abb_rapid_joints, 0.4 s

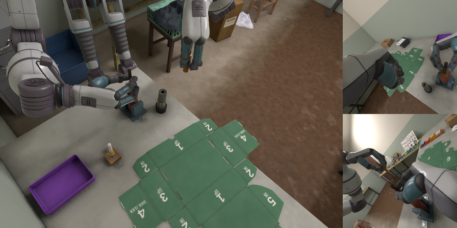R joints 23 13 4 108 89 -80 18, 560 -83 970, -38 90 -22, 92 39 0, 7, tips 21 42 153, 30 67 155, 6 70 154. L joints 56 28 -33 126 35 -98 29, 628 62 1060, 4 -2 -100, -92 39 -5, 3, tips 21 -45 153, 30 -66 154, 5 -70 154. Torso joints 511. Base. Camera 999 -250 1491, -44 35 -83, 49 86 11
T_ROB_R: MoveAbsJ [23.2,13.5,4.0,107.7,89.0,-80.3,17.8], vmax, fine, tool0;
T_ROB_R: g_MoveTo 6.6;
T_ROB_R: Set_thumb [21.4,41.7,152.9];
T_ROB_R: Set_index [29.7,67.3,154.7];
T_ROB_R: Set_middle [5.7,70.2,154.5];
T_ROB_L: MoveAbsJ [56.4,28.4,-33.0,126.1,35.2,-97.9,28.9], vmax, fine, tool0;
T_ROB_L: g_MoveTo 3.0;
T_ROB_L: Set_thumb [21.2,-44.9,152.7];
T_ROB_L: Set_index [30.1,-66.4,153.9];
T_ROB_L: Set_middle [4.9,-70.3,153.9];
Set_torso [510.6];
Set_base [0.0,0.0,0.0];

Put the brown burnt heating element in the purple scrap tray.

T_ROB_R: MoveAbsJ [23.6,13.7,4.0,108.6,89.0,-80.4,19.2], vmax, fine, tool0;
T_ROB_R: g_MoveTo 0.0;
T_ROB_R: Set_thumb [22.4,52.3,150.2];
T_ROB_R: Set_index [29.6,59.1,151.8];
T_ROB_R: Set_middle [5.8,66.2,152.7];
T_ROB_L: g_MoveTo 0.0;
T_ROB_L: Set_thumb [20.2,-53.9,149.8];
T_ROB_L: Set_index [29.4,-63.5,153.0];
T_ROB_L: Set_middle [6.2,-63.1,150.7];
